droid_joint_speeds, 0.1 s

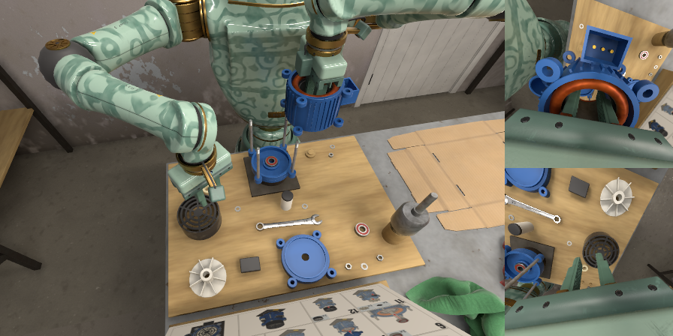R joints 107 42 -96 102 -119 107 -12, 501 -196 979, 0 0 -100, 60 -80 0, 27. L joints 126 22 -89 117 -97 107 -19, 350 41 1096, 0 0 -100, 99 17 0, 29. Torso joints 286. Base. Camera 800 -112 1483, -59 2 -81, 7 100 -2

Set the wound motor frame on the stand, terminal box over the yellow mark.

[0.00, 0.00, 0.00, 0.00, 0.00, 0.00, 0.00, 0.76, -0.04, -0.14, 0.05, -0.06, -0.02, 0.00, 0.78, 0.61, 0.000, 0.000, 0.000, 0.00]
